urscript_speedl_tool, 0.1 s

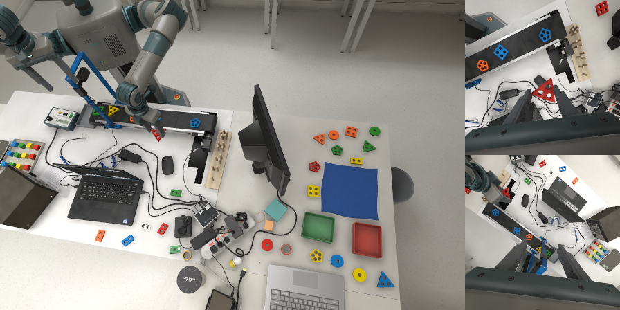R -676 720 632, 0 100 0, -93 0 -36, 80. L -415 982 567, 0 100 0, 91 0 -42, 57. Base. Camera 1265, -8 91 41, 100 9 0

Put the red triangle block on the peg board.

speedl(in_tool([0.000, 0.000, 0.000, 0.00, 0.00, 0.00]), a=5) # right
rq_move(97) # right
speedl(in_tool([0.010, 0.168, 0.108, 0.04, -0.06, -0.09]), a=5) # left
rq_move(161) # left
set_base([0.000, 0.000, 0.00])
